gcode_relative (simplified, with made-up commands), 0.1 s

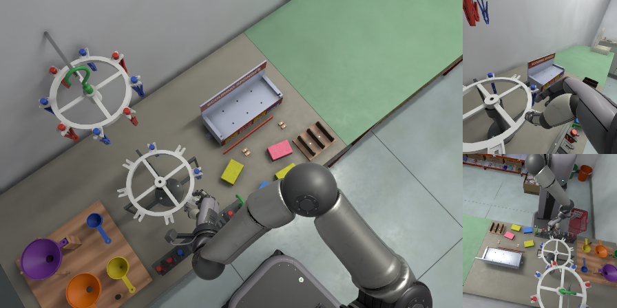R 508 -21 186, 66 14 -74, 22 -98 1, 13, tips 13 22 105, 13 57 105, 5 37 62, -8 34 56. Base. Camera 331 9 1092, 21 -20 -96, -70 -72 0

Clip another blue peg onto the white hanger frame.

G91 G1 X-15.1 Y1.9 Z-13.7 A0.1 B0.1 C-0.8 S12.5
